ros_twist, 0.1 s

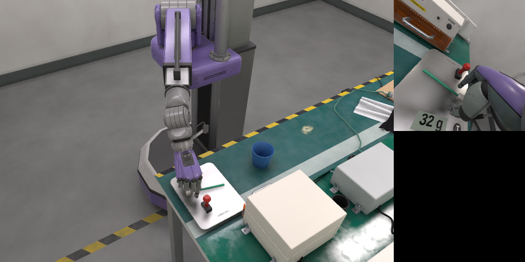R 324 588 39, 1 4 -100, 22 97 4, 22, tips 15 20 122, 15 77 123, 6 36 86, -9 31 78, -18 32 69. Camera 655 1140 894, -38 -62 -69, -86 52 1

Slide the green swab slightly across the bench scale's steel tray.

twist: {linear: {x: -0.016, y: -0.023, z: 0.153}, angular: {x: 0.00, y: 0.00, z: 0.00}}
gripper: {position: 0.022}
thumb: {thumb_x: 0.000, thumb_y: 0.000, thumb_z: 0.000}
index: {index_x: 0.000, index_y: 0.000, index_z: 0.000}
middle: {middle_x: 0.000, middle_y: 0.000, middle_z: 0.000}
ring: {ring_x: 0.000, ring_y: 0.000, ring_z: 0.000}
little: {little_x: 0.000, little_y: 0.000, little_z: 0.000}
